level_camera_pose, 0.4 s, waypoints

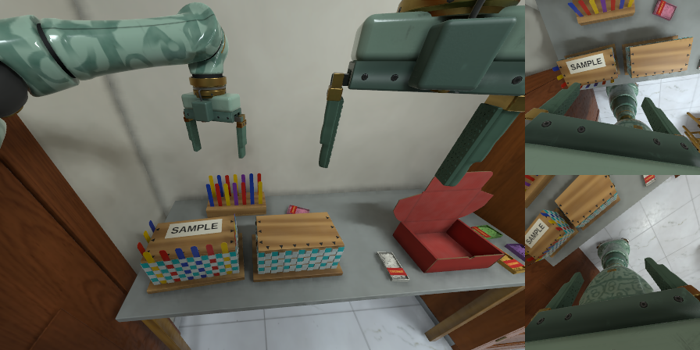R 132 94 167, 0 100 0, 95 0 -30, 110. L -105 177 386, 0 100 0, 95 0 -30, 110. Base. Camera 1409, 0 55 84, 100 0 0
R533523292500600500595500470110 L474544346500600500595500470110 B500500500

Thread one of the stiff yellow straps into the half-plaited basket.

L474544347500600500595500470110 B530509472
